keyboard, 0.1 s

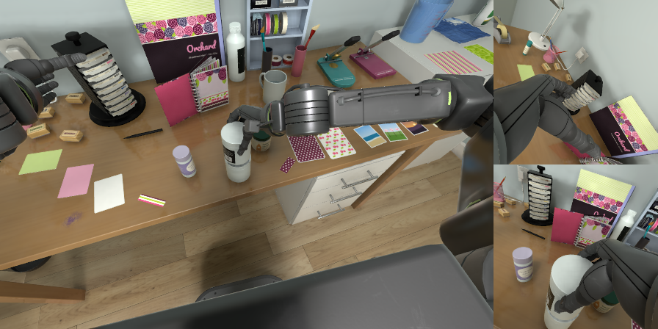R -25 379 330, -44 89 -7, -33 -9 94, 64, tips 12 0 106, 17 77 105, 3 76 105, -11 72 102, -23 70 93. L -302 197 325, 27 24 93, 92 -34 -18, 81, tips 13 10 103, 18 -89 104, 3 -89 105, -11 -90 102, -24 -88 86. Camera 536, 0 83 56, 100 0 0

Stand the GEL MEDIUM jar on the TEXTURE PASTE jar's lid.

R> f2 x15 thumb -1 -1 1 index 0 -2 0
